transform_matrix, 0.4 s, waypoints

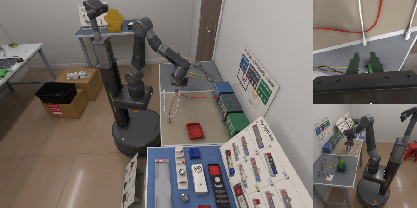R 442 -64 870, -1 54 -84, -100 -3 0, 26. Base. Camera 562 -1129 1699, -21 70 -68, 97 23 -6
matrix: 0.026 -1.000 -0.015 0.442 -0.844 -0.030 0.535 -0.064 -0.536 -0.001 -0.844 0.870; gripper: 0.026
base: 0.000 0.000 0.000

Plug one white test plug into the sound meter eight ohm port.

matrix: 0.026 -1.000 -0.014 0.441 -0.844 -0.029 0.535 -0.054 -0.536 -0.002 -0.844 0.816
